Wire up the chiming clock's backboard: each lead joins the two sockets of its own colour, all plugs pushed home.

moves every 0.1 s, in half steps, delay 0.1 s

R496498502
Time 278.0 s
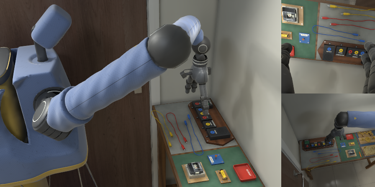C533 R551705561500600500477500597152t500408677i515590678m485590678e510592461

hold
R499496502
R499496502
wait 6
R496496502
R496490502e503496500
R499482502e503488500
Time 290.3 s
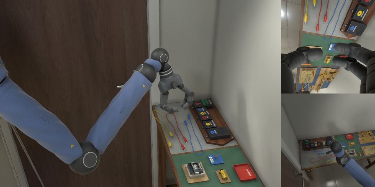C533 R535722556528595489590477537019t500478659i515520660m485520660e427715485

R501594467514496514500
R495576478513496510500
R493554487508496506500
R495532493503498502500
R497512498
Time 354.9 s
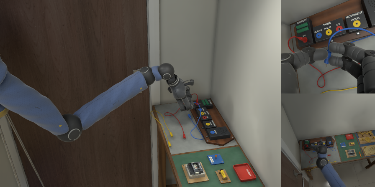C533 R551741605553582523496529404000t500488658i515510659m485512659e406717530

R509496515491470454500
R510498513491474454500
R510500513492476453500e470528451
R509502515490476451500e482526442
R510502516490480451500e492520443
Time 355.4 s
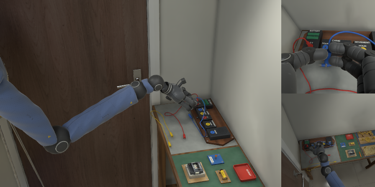C533 R555740608576557532530513405000t500488658i515510659m485512659e397724519

R511504519489482450500
R512508517490486448500
R515512517493490448500
R518514519498492448500
R522514517506496451500
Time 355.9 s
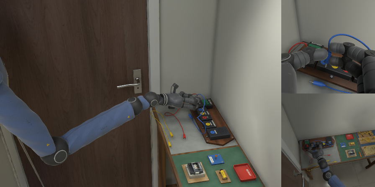C533 R560741613590520538541487410000t500488658i515510659m485512659e398727508

R520516516512500459500
R517516514512500472500
R514514511507500485500
R511508506502500494500
hold
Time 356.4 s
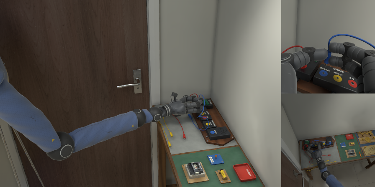C533 R565745617592496539538485409000t500488658i515510659m485512659e403723513

hold
hold
hold
hold
R499498502
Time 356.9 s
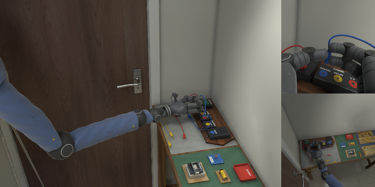C533 R565745617592496539538485409000t500488658i515510659m485512659e403723514

R500500503
hold
hold
hold
R496498502
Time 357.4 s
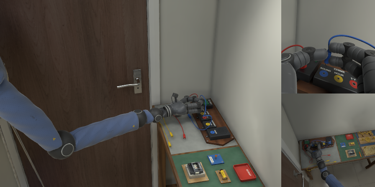C533 R565745617592496539538485409000t500488658i515510659m485512659e404723514

R494502501500500503500
R493506499e507500495
R494506498500500503500e507500495
R494506498499500504500
R496508499
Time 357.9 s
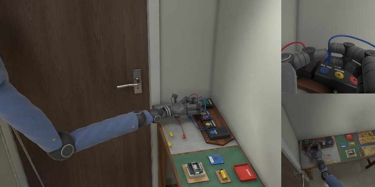C533 R565748616592499539538486409000t500488658i515510659m485512659e403724513

R499508502
R502506504
R502504504
R500504503
R499504502
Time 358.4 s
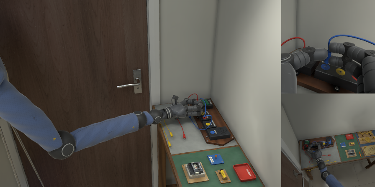C533 R565750617592499539538486409000t500488658i515510659m485512659e404723514

R499506502
R497510500
hold
R497510500
hold
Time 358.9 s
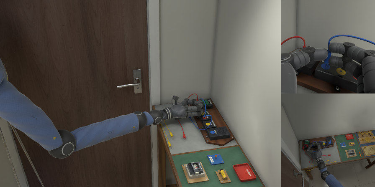C533 R565750617592499539538486409000t500488658i515510659m485512659e405723515

hold
hold
R497504500
R497498500
R499496502
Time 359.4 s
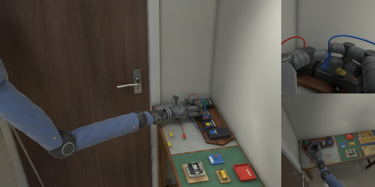C533 R566750617592500539538486409000t500488658i515510659m485512659e405723515

hold
R499500502
R497504500
R497506500
R496508502
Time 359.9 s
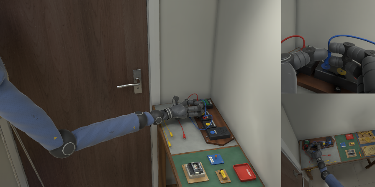C533 R566751617592499539538486409000t500488658i515510659m485512659e405722515

hold
R497506500
R497502500
hold
hold
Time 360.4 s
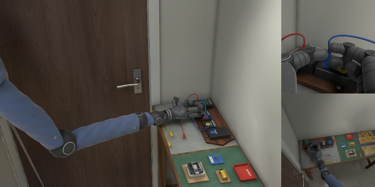C533 R566752617592499539538486409000t500488658i515510659m485512659e405722515

R496504499
R496508499
R494512501
R496514499
R496516499
R496518499
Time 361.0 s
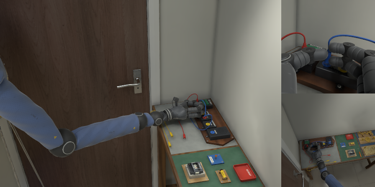C533 R566753617592499539538486409000t500488658i515510659m485512660e405722516

R494522498
R494518498
R493522499
R493526499
R494530498
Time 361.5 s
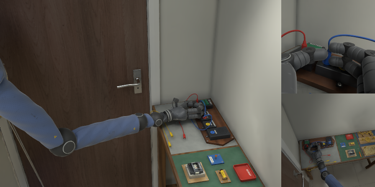C533 R566754617592498539538487409000t500488658i515510659m485512660e406722517

R492532497
R492536497500500503500
R499500502500500500500t500519486i500483490
hold
R497500500500500500500
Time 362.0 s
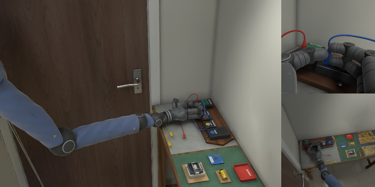C533 R566754617592499539538487409000t500488658i515510659m485512660e405722517

hold
hold
hold
R497496500
hold
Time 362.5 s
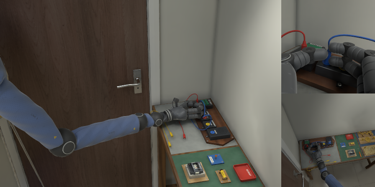C533 R566754617592499539538487409000t500488658i515510659m485512660e405722516

hold
hold
hold
Rt500517488i500485492m500484492
Rt500508494i500494496m500493496
Rt500495499i500506499m500504499
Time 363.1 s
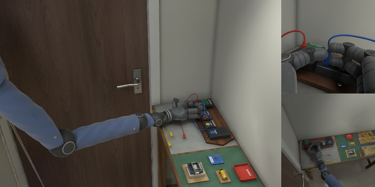C533 R566754617592499539538487409000t500488658i515510660m485512660e405722516

Rt500490501i500511500m500509500
Rt500489502i500511501m500509501
Rt500493501i500507501m500507501
Rt500498500i500502501m500502501
hold
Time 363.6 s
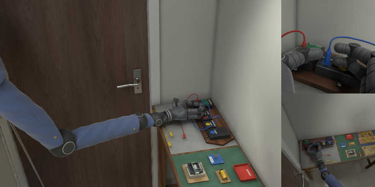C533 R566754617592499539538487409021t500477659i515521660m485521660e405722516

hold
hold
hold
hold
hold
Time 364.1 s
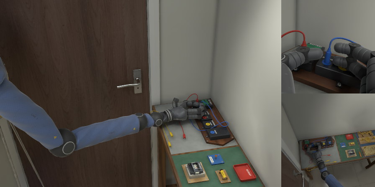C533 R566754617592499539538487409020t500478659i515521660m485521660e405722516

R494496501
hold
R497498500
hold
hold
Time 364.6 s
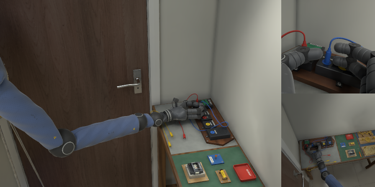C533 R566754617592499539538487409020t500478659i515521660m485521660e404722516

hold
R487498497
R475498493499500502500
R463496486496500502500
R455492482493500502500m500500499
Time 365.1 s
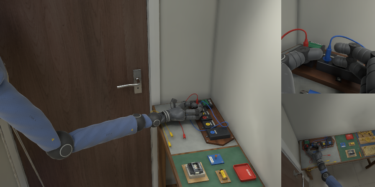C533 R561754615592500539538486409020t500478659i515521660m485521661e400725513

R461492484480498509500
R473490486463498517500
R480490484457496522500e513504454
R478492483456492524500
R479492478456490524500
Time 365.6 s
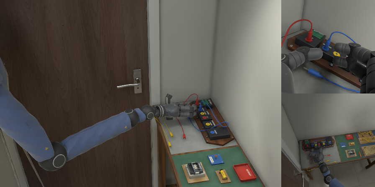C533 R553753610589527538546465418020t500478659i515521660m485521660e398729500

R477490474456488524500
R476490473456486524500
R477492468457484525500
R476490466459482526500
R474492462460480527500
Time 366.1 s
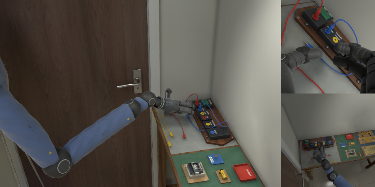C533 R547752601574560531565449444020t500478659i515521660m485521660e405726491

R471492459462478528500
R472492455462476528500
R470492451464474530500
R469496449466474529500
R467498445468472531500
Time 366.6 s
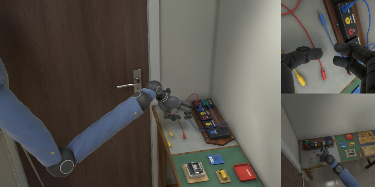C533 R538752588549585521587455479020t500478659i515520660m485521660e407725494

R464500443471470533500
R462502442473470534500
R460506438473470534500
R460512435475470534500
R460518435478470534500
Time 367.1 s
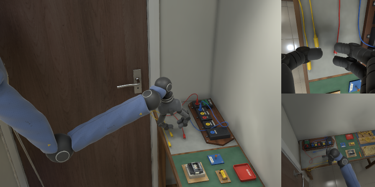C533 R527754570517598508597482515020t500478659i515520660m485521660e403724514

R465524444482474529500
R471528459487482523500
R482526475493490512500
R490522490
hold
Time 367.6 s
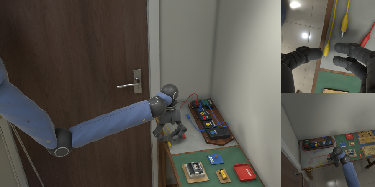C533 R520762559500600500595500531020t500478659i515520660m485521660e402723517

hold
R499498502
hold
hold
hold
R496500502
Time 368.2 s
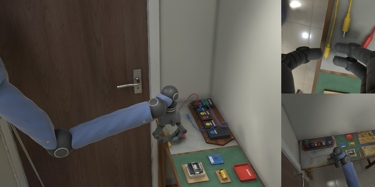C533 R520762559500600500595500530020t500478659i515520660m485521660e402723517

R496504502
R499508502
R499508502500498500500
R497508500
R497508500
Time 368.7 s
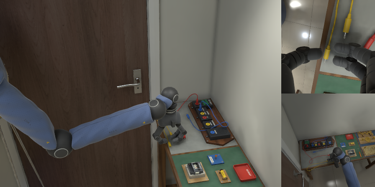C533 R520765559499600500595501531020t500478659i515520660m485521660e402723516

R497508500
R497508500
R497506500
R498504503
R498504503
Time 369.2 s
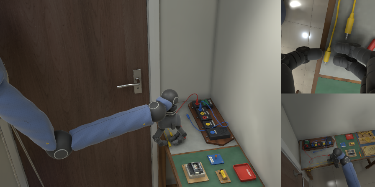C533 R520768559499600500595501531020t500478659i515520660m485521660e402724515

R497504500
R497502500
R497496500
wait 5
Rt500501500i500499500
Rt500505500i500495500m500495500
R498498503
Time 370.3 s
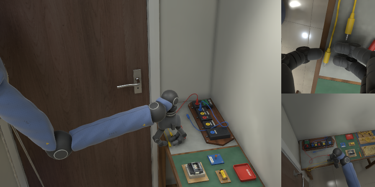C533 R520768559500600500595500531019t500478659i515520660m485521660e402724515

Rt500504500i500495500
R497498500t500503500i500495500m500495500
Rt500503500i500495500
Rt500503500i500495500m500495500
Rt500504500i500495500m500495500
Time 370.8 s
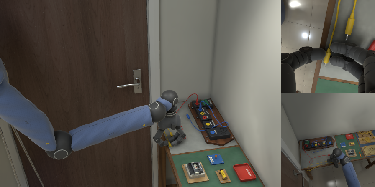C533 R520768560500600500595500531005t500484659i515512660m485513660e402724515

Rt500499500i500495500m500500501
Rt500501499i500499499m500499499
Rt500509495i500492496m500492496
Rt500517489i500487492m500486492
Rt500521486i500483489m500483490
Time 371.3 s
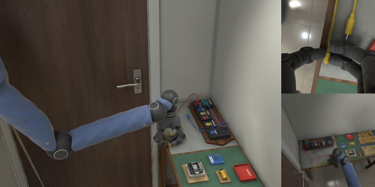C533 R520768560500600500595500531002t500486658i515510660m485511660e402724515

Rt500518489i500485491m500485492
Ri500485491
Rt500518488i500484491m500484491
Rt500519487i500484490
Ri500483490m500483490
R497492500
R497484500
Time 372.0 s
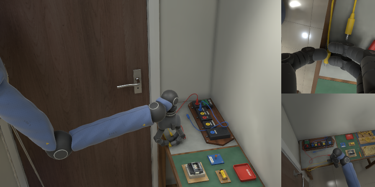C533 R520768559499600500595501531000t500487658i515509660m485511660e402724515

R499466502502502497500
R501444506505504494500
R506430512511512486500
R512422520520522475500
R519426528526528470500
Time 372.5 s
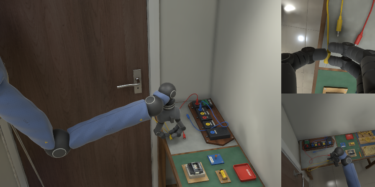C533 R522753562511599509597487521000t500487658i515509660m485511660e398725518

R525438533531530468500
R528454535533530468500
R530464536535528469500
R532470541538526472500
R533474542541524471500
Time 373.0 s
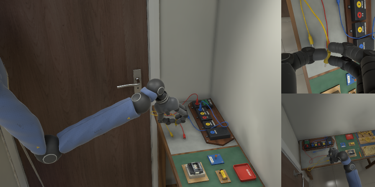C533 R531740572542585530591460486000t500487658i515509660m485511660e388729514

R535480543542524472500e465514480
R535484543542524472500e475514470
R535490543544520474500e476512476
R538492546547518476500e478508485
R539496547547516476500e479502507
